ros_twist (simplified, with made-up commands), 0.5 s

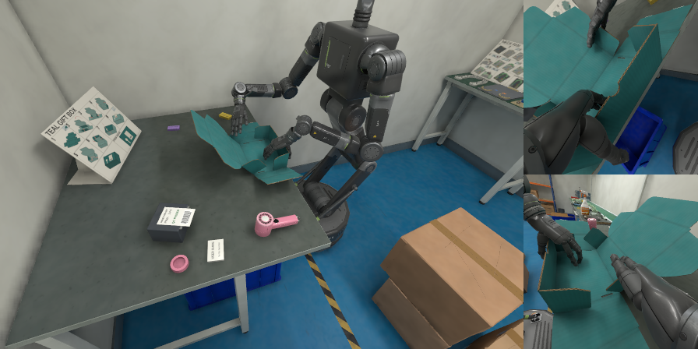R 425 -150 861, -28 40 -88, 64 75 14, 30, tips 55 104 74, 27 143 97, 5 153 102, -18 148 93, -37 116 93. L 330 61 818, -2 1 -100, -89 46 2, 96, tips 15 8 123, 21 -104 125, 2 -110 125, -13 -107 122, -28 -104 102. Base. Camera 735 918 1569, -25 -69 -68, -94 33 2

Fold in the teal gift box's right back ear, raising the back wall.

right_twist: {linear: {x: -0.064, y: 0.001, z: -0.048}, angular: {x: 0.09, y: -0.50, z: 0.22}}
right_gripper: {position: 0.030}
right_thumb: {thumb_x: 0.000, thumb_y: 0.000, thumb_z: 0.000}
right_index: {index_x: 0.000, index_y: 0.000, index_z: 0.000}
right_middle: {middle_x: 0.000, middle_y: 0.000, middle_z: 0.000}
right_ring: {ring_x: 0.000, ring_y: 0.000, ring_z: 0.000}
right_little: {little_x: 0.000, little_y: 0.000, little_z: 0.000}
left_twist: {linear: {x: 0.000, y: 0.000, z: 0.000}, angular: {x: 0.00, y: 0.00, z: 0.00}}
left_gripper: {position: 0.096}
left_thumb: {thumb_x: 0.000, thumb_y: 0.000, thumb_z: 0.000}
left_index: {index_x: 0.000, index_y: 0.000, index_z: 0.000}
left_middle: {middle_x: 0.003, middle_y: 0.007, middle_z: 0.001}
left_ring: {ring_x: 0.000, ring_y: 0.000, ring_z: 0.000}
left_little: {little_x: 0.000, little_y: 0.000, little_z: 0.000}
cmd_vel: {linear: {x: 0.000, y: 0.000}, angular: {z: 0.000}}
